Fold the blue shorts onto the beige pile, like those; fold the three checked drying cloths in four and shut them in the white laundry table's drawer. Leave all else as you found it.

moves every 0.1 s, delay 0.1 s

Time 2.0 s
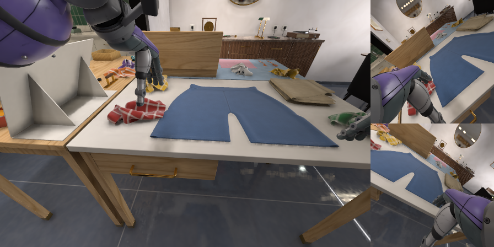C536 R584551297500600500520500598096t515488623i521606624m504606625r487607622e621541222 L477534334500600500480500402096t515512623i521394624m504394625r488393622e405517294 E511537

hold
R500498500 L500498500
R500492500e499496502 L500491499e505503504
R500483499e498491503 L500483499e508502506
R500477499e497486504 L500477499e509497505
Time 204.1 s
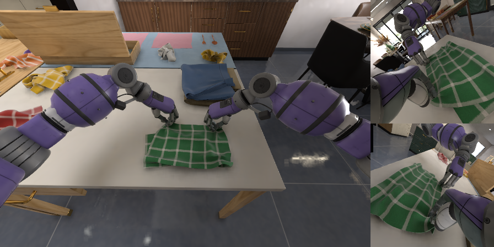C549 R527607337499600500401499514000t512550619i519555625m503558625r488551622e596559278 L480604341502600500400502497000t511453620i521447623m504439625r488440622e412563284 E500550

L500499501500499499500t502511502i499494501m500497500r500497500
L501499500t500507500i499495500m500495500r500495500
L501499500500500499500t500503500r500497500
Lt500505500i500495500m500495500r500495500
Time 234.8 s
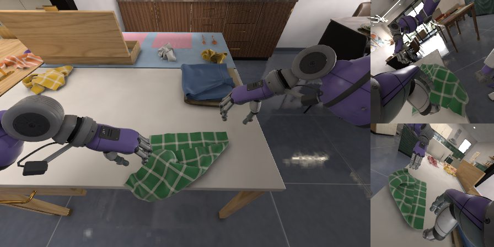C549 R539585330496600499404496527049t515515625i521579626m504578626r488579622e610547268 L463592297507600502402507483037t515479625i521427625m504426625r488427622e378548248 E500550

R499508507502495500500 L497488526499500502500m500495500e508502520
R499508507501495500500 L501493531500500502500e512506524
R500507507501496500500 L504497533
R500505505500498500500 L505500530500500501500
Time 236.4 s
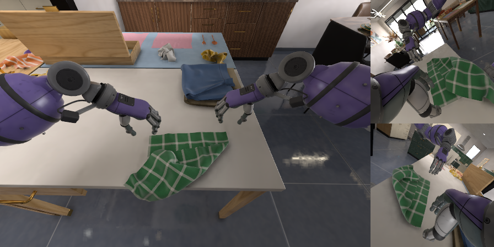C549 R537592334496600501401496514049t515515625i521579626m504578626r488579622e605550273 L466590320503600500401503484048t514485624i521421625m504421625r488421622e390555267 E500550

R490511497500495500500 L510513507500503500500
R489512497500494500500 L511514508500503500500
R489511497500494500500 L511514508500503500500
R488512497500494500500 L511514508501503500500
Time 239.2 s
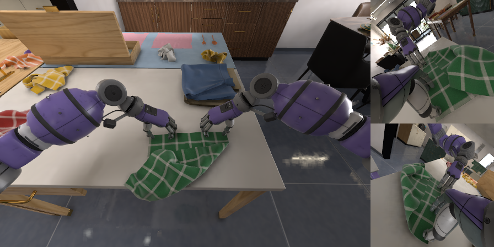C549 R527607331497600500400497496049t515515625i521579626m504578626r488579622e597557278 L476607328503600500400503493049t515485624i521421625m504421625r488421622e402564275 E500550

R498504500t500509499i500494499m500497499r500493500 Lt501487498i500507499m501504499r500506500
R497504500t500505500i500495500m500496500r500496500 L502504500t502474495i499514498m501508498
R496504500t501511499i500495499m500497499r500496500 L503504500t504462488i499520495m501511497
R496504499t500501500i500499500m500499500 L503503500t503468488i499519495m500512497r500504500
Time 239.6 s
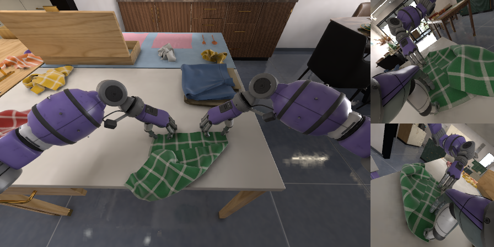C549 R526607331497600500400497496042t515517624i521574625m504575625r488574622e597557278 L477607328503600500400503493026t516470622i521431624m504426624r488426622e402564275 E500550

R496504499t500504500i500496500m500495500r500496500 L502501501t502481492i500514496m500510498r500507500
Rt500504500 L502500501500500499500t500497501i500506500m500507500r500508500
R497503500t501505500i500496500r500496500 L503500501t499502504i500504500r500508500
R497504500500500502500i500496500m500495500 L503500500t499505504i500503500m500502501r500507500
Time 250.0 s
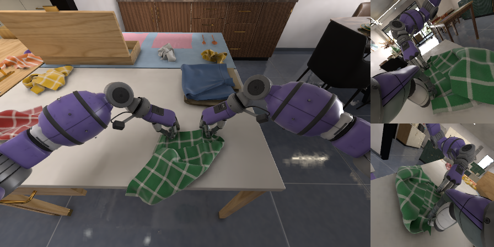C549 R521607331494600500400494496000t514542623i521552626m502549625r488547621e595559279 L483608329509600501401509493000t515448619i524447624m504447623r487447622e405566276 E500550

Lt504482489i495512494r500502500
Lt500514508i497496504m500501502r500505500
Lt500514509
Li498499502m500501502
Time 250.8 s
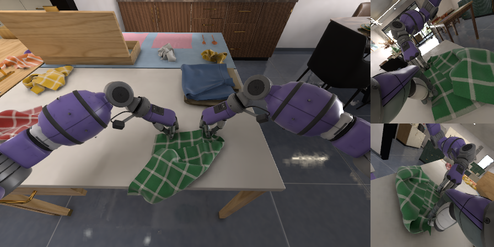C549 R521607331494600501400494496000t514542623i521552626m502549625r488547621e595559279 L483607329509600501401509493000t514444621i523447626m504450626r487453622e405566277 E500550

Lt505474485i495526487m502513493
hold
hold
Lt507476485
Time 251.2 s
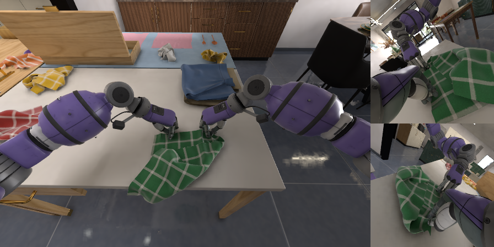C549 R521607331494600501400494496000t514542623i521552626m502549625r488547621e595559279 L483607329509600501401509493000t513442620i522451625m502453624r487453622e405566276 E500550

hold
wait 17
L499501500
L499499499i496522489m502508496
L499496499500500501500t505487492i497516492m502504497r500498500
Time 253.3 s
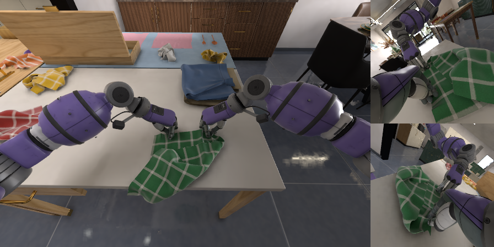C549 R521607331494600500400494496000t514542623i521552626m502549625r488547621e595559279 L483607329509600501401509493000t513441619i522451625m503455623r487453622e405566276 E500550

L499493500t503502501i498508497m501500500
L499494500500500502500t501519504i499497499m500491501r500492500
L498496500t501517505i500498500m499489505r500495500
Lt501521505i499493500m499488504r500492500
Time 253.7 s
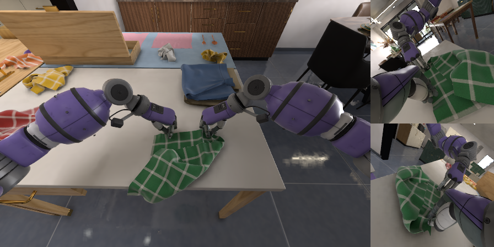C549 R521607331494600500400494496000t514542623i521552626m502549625r488547621e595559279 L483605328507600501400507493000t514443619i522450625m505458620r487449621e404565277 E500550

L499499501500501501500t500518505i500495502m499487506r500498500
L499499500t499524505i501490503m498485505r500493500
L499499500t499519505i502494503m498486506r500499500
L498500500500500501500t499525505i503488503m498485506r500495500
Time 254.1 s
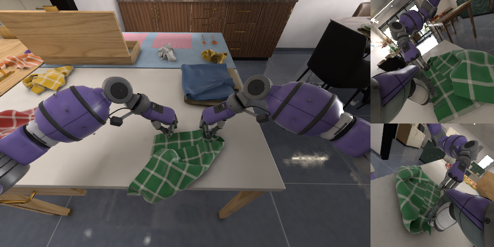C549 R521607331494600500400494496000t514542623i521552626m502549625r488547621e595559279 L482605328506600501400506494000t514444617i522450625m505459617r487442621e404564277 E500550

L498500500t498521505i502491503m498484508r500501500
L498500500500501501500t498526505i502486504m497480508r500495500
L499500500499502501500t497521505i502488504m497485508r501500500
L499500500t497527505i503484504m496476510r500494500
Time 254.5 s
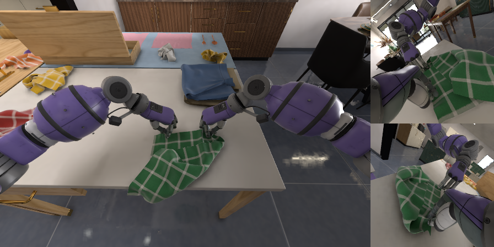C549 R521607331494600500400494496000t514542623i521552626m502549625r488547621e595559279 L481604328504600500400504495000t515447615i523450625m505460615r487439622e404564278 E500550

L499500500500501501500t496521505i503488502m496485509r500501500
L499500500500501501500t496527505i503484503m495475511r500495500
L499500500500502501500t495513503m498487506r500501500
L499500500t499509502i500493501m499488503r500496500
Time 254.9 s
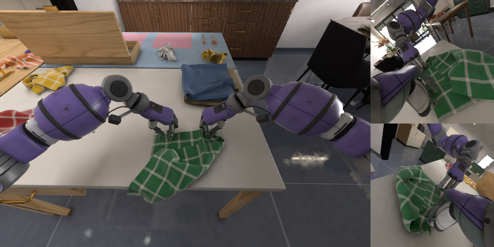C549 R521607331494600500400494496000t514542623i521552626m502549625r488547621e595559279 L481604328503600500400503497015t511469619i526437628m501441624r487436622e404564278 E500550

L499500499500502500500t501503502i499497500m500495501r500499500
Lt502507502i499494499m499491500r500494500
L499500500500501500500t502500502i498500499m499499500r500499500
L499500501500501501500t502504501i498495498m499494500r500494500
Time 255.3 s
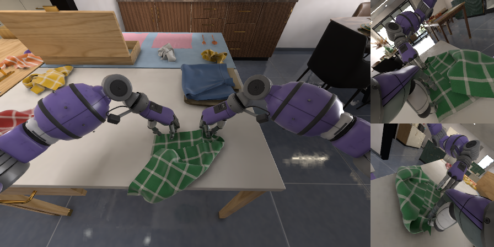C549 R521607331494600500400494496000t514542623i521552626m502549625r488547621e595559279 L480604328503600500400503499029t512476622i525431628m501432626r487432622e405564278 E500550

Lt502508501i498491499m499491500r500490500
L500500500500501500500t501511501i498489499m499489500
Lt501509501m499491500r501493500
Lm499496500r501496500
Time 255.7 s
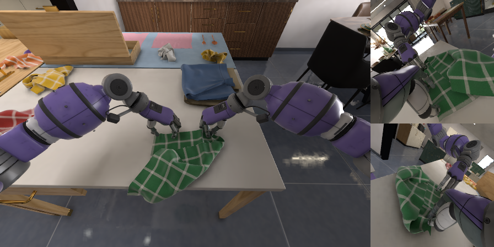C549 R521607331494600500400494496000t514542623i521552626m502549625r488547621e595559279 L480604328503600500400503500047t514484623i522422626m500422626r487423622e405563278 E500550

Li499499499
L500501500
R499501500 L500504500500499500500
R498499500 L501507500500498500500
R497498500 L501508499500497500500
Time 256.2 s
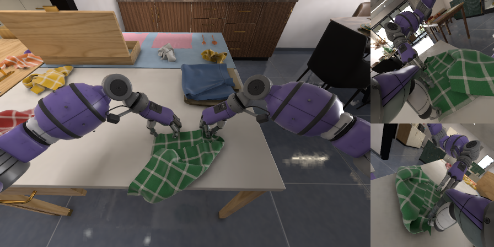C549 R521607331494600500400494496000t514542623i521552626m502549625r488547621e595559279 L480605328503600500400503500052t514487624i521420625m499419626r487420622e405564278 E500550

R497498500 L501508498t501499501
R498498500 L500505499500499500500
Lm501500500
hold
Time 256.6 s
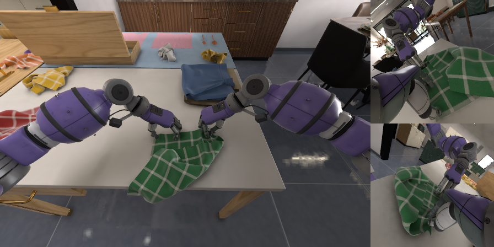C549 R520606331495600500400495496000t514542623i521552626m502549625r488547621e595559280 L480607328503600500400503497052t514487624i521420625m499419626r487420622e404565277 E500550

hold
R498500501 L499503499t501497500i500502500m503503499r500501500
R496500501 L498503499t501494500i500504500r500506500
R495500500 L497503500t502481497i500511499m502507499
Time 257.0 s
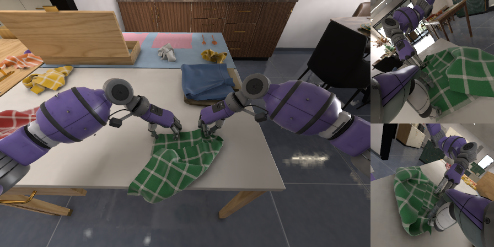C549 R519606331494600500400494496000t514542623i521552626m502549625r488547621e594559280 L480607328502600500400502497049t514486624i521422625m503421625r487422622e404565277 E500550

R495500500 L497503500t503468492i499518497m502510498r500506500
R495500500 L497503500t504463488i499521495m501513497r500505500
R496500500 Lt502475492i499516496m501512498r500507500
R496500500 L497500500t500493498i500507498r500508500
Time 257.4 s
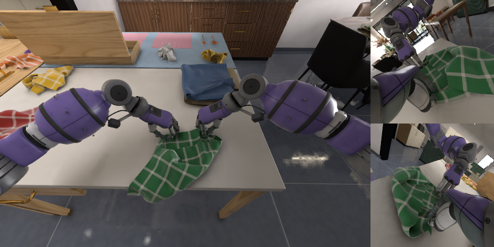C550 R517606331495600500400495496000t514542623i521552626m502549625r488547621e593559280 L479608328502600500400502497003t517454617i520440622m504432623r487428622e404565277 E500550

R495500500 Lt500502502i500503500r500507500
R495500500 L497500500t499507504i500501501m500500501r500503500
R495500500 L498500500t498514506i501497502m500498502r500499500
R495500500 L497500500t498518506i501493502m500496502r500497500
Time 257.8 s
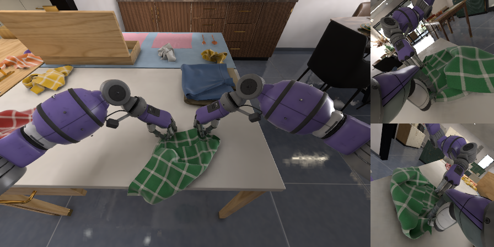C550 R515606330495600500400495496000t514542623i521552626m502549625r488547621e592559281 L478608328503600500400503497003t516457619i520440623m504437623r487436622e403565276 E500550

R495501500 Lt499513504i501495502m500498502r500499500
R496501500 L498501500t500508502i500496501
R496500500 L497502500t500503501i500501500m500502500r500503500
R495500500 L496502500t500497500i500502500m500501500r500506500
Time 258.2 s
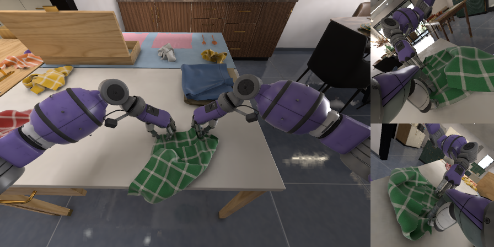C549 R514606331495600500400495496000t514542623i521552626m502549625r488547621e591559282 L477607328503600500400503497020t515469624i521435625m504434626r487434622e403564276 E500550

R494500500 Lt501488497i500507498m500503499
R495500500 L497502500t502478492i499513496m500506497
R496500501 L497502500t504469485i499518493m500510496r500502500
R496500500 L497501500t503475487i499515494
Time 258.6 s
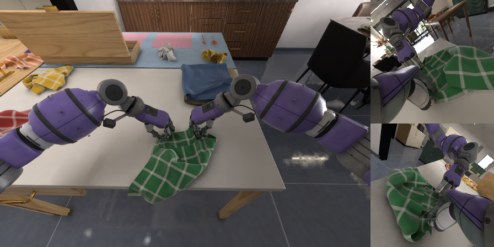C550 R511606330494600500400494496000t514542623i521552626m502549625r488547621e590560283 L476608327503600500400503497001t516456620i521442623m504439624r487440622e402564275 E500550

R495500500 L497500500500500499500m500507498r500502500
R495500500 L497500500t503477488i499515494
R495501500 L497500500i500516494m500507498r500502500
R495501500 L498500500t504476487i500517493r500502500
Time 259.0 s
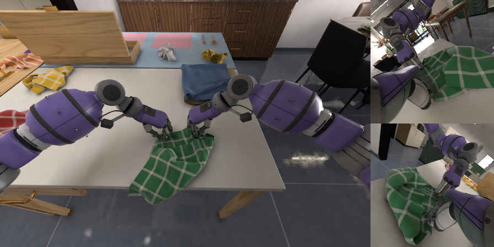C549 R510606331495600500400495496000t514542623i521552626m502549625r488547621e589560283 L475608327503600500400503497000t515455620i520442624m504441623r487441622e401564275 E500550

R496500500 L498500500i500518493m501508497r500502500
Lt503476487i499519493m501508497r500502500
R499500500
Lt503475487i498519492m500508497r500502500
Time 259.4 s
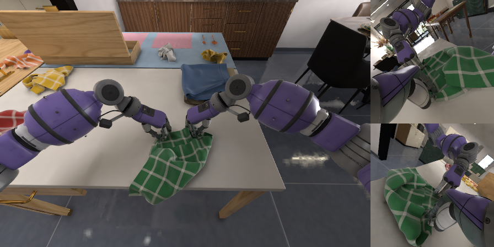C550 R508606331495600500400495496000t514542623i521552626m502549625r488547621e588560284 L474607327503600500400503497000t517455621i523442625m504442624r487444622e401564274 E500550

L500500499t503474486i496519491m500509496
Li497520491
L500500500i500521491r500501500
Lm501509496
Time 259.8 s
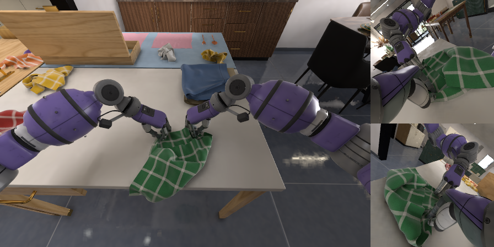C549 R508606331494600500400495496000t514542623i521552626m502549625r488547621e588560284 L474607327503600500400503497000t517454621i523442625m504443624r487445622e401564274 E500550

Lt501475486i493519492r500501500
Lt503481489i491514494m500505499r500502500
Lt504485491m500506498
Lt505485491i494515493m501507498
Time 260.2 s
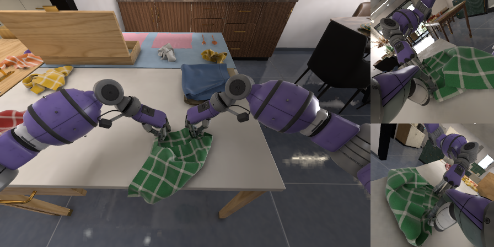C549 R508606331494600500400494496000t514542623i521552626m502549625r488547621e588560284 L474607327503600500400503497000t514443617i525447624m503446623r487447622e401564274 E500550

Lt506485491i495517492r500501500
hold
Lm501508497
Lt506484490
hold
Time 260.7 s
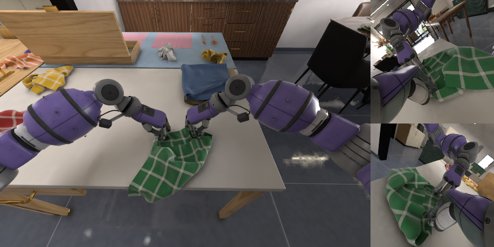C550 R508606331494600500400495496000t514542623i521552626m502549625r488547621e588560284 L474607327504600500400504497000t514443617i524446624m504446624r487448622e401564274 E500550

Li496518491r500501500
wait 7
R501497499500501500500 L500497500
R502493499 L500492500
R504488499500502500500 L501487500
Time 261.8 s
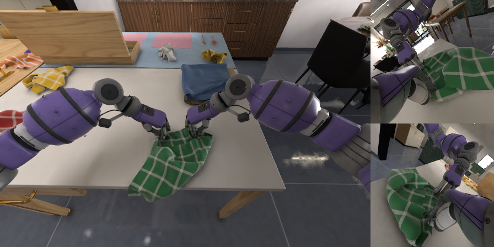C550 R508605330495600500400495497000t514542623i521552626m502549625r488547621e588560284 L474606327503600500400503497000t513443617i523446624m503446624r487449622e401564274 E500550

R504484499500502500500e507490500 L502482500500499499500i497519491e497491503
R505479500500502500500e508488501 L502477500500500498500
R506476500500502500500e507488501 L501474500500500498500
R506475500500502501500e507489500 L502474500500500498500
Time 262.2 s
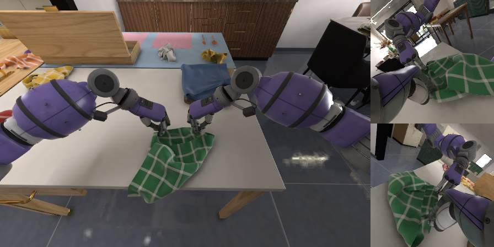C549 R510598330495600500400495500000t514542623i521552626m502549625r488547621e591556284 L475598327505600500400505497000t513442617i523446624m503446624r487449622e400561275 E500550

R506474500500502502500 L503472501500500498500
R506474500 L503472502500500497500
R506473501500501502500 L503473503500500497500
R506473501500501503500 L503473503500499497500
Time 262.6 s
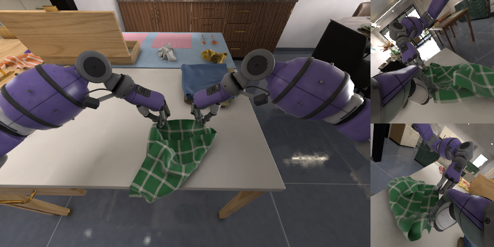C549 R513587330493600501400493502000t514542623i521552626m502549625r488547621e594552284 L476587328509600501400509497000t513442617i523446624m503446624r487449622e399557277 E500550

R506473501500501504500 L504473503500499497500
R506473501500501504500 L504473503500499496500
R505473502500501504500 L503474504500499496500
R505473502500501504500 L503474504500499497500
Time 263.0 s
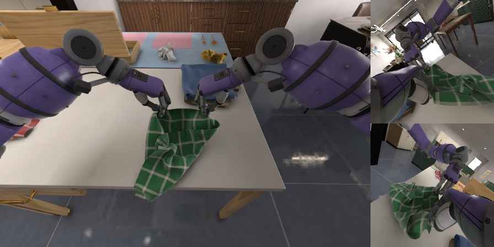C550 R515576331487599501401487504000t514542623i521552626m502549625r488547621e596549283 L478576329513599501401513495000t513442617i523446624m503446624r487449622e400554279 E500550

R506473501500502504500 L503474504500499497500
R506474501500502505500 L504474504500499496500
R505474502500501505500e504490499 L504474504500499496500e502489506
R505473503500502504500e504488500 L503473505500499496500
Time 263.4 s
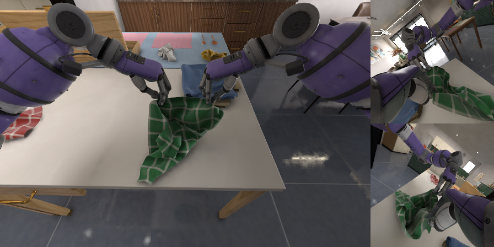C549 R517565331481598502402481506000t514542623i521552626m502549625r488547621e598546282 L479565331518598501402518494000t513442617i523446624m503446624r487449622e401551282 E500550

R504474503500502503500 L502474506500499496500
R504475503500502503500 L502475506500498496500
R504474504500503504500 L503474506501497496500
R505473505501503504500 L503473507501497496500
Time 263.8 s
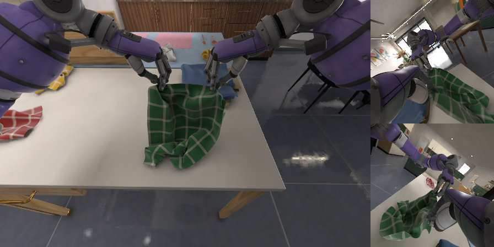C550 R519554332477597503403476508000t514542623i521552626m502549625r488547621e599542282 L480554333524597502403524492000t513442617i523446624m503446624r487449622e402547284 E500550

R505474506502503504500 L503474507501497497500t506485490
R504475507502504504500 L502475508502497497500
R504474508502504504500 L502475508502496496500
R504475509502504504500 L502475509502495496500
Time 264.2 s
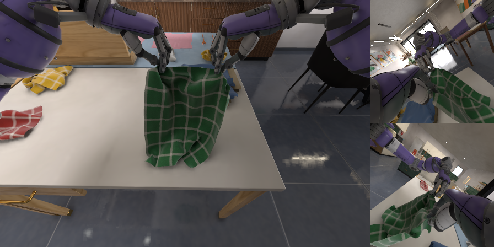C550 R520543335471596506405471513000t514542623i521552626m502548625r488547621e600539283 L482543336528596505405528489000t513442617i523446624m503446624r487449622e404543287 E500550

R503475510502505503500 L503474509502495496500
R503475510502505503500e500487502 L503475510503495496500
R503476510503505504500 L502476510503495496500e501488503
R504476511503505504500 L502476510503494497500
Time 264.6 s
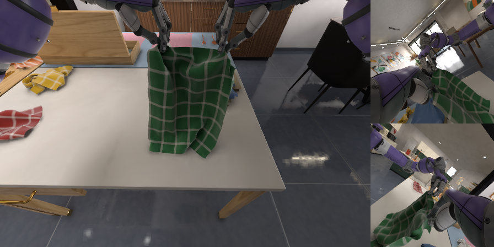C550 R521533339467594511408466518000t514542623i521552626m503548624r488547621e599534284 L483533340533594511408534483000t513442617i523446624m503446624r487449622e406539289 E500550

R504476512503506504500 L502475510503494497500
R503476512503506503500 L503477511503494496500
R503477512503506503500 L503478511503494496500
R502479511503505503500 L502479510503494497500
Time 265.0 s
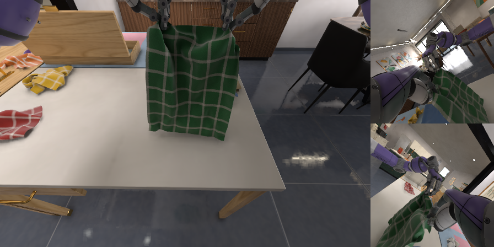C550 R523523344464591518411460524000t514542623i521552626m503548624r488547621e599531285 L484523345536592517411540477000t513442617i523445625m503446624r487449622e407535290 E500550

R502483509503504503500 L501482509503495497500
R501487507502503502500 L501487507502496498500
R501490505502503501500 L501491505502497499500
R500495503
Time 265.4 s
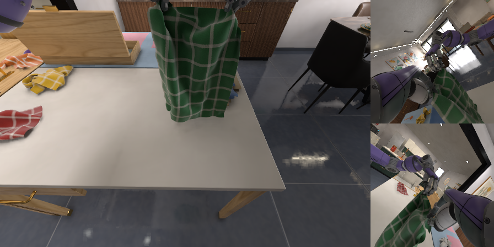C550 R523516348462590522414456527000t515542623i521552626m503548624r488547621e597528286 L485516349538590522414543473000t513442617i523445625m503446624r487449622e408531292 E500550

L500498501
hold
hold
hold
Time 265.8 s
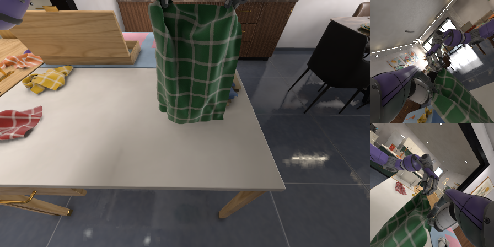C550 R523515349462589524415456528000t515542623i521552626m503548624r488547621e597527286 L485515349538589524414544472000t513442617i523445625m503446624r487449622e409531292 E500550

hold
R500503498 L500503498
R500507496499501499500 L500507496499499501500
R500512494498502498500 L500512493498498502500
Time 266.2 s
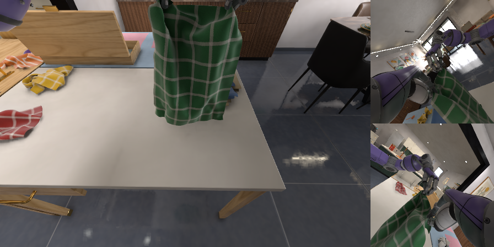C550 R523516348462589524415456528000t515542623i521552626m503548624r488547621e597528286 L485516349538589524414544472000t513442617i523445625m503446624r487449622e408531292 E500550

R500516491498502498500 L501516491498498502500
R500520488498501498500 L501521489498499503500
R500522486498501497500 L500522486497499503500
R499522485497500496500e510504490 L500522484497500504500
